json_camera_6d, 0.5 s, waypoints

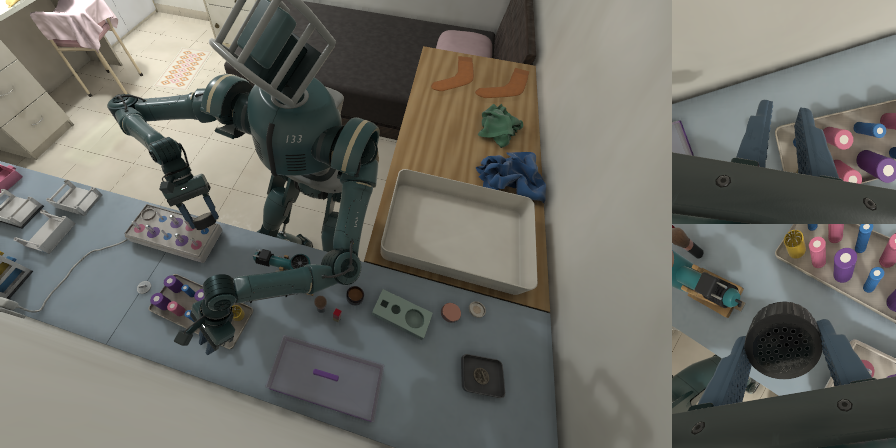R -383 -13 906, 31 86 41, -91 39 -11, 57. L -322 301 779, -36 75 56, -69 -62 38, 22. Base. Camera 1005, 1 -52 -85
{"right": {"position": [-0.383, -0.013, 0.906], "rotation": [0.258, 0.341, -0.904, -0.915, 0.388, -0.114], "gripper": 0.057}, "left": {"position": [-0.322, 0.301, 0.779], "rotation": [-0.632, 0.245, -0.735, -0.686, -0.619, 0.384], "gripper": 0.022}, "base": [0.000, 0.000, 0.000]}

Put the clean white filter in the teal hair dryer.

{"right": {"position": [-0.383, -0.013, 0.906], "rotation": [0.260, 0.343, -0.903, -0.914, 0.388, -0.116], "gripper": 0.047}, "left": {"position": [-0.321, 0.301, 0.779], "rotation": [-0.631, 0.244, -0.736, -0.686, -0.618, 0.383], "gripper": 0.022}, "base": [-0.002, -0.023, -0.260]}
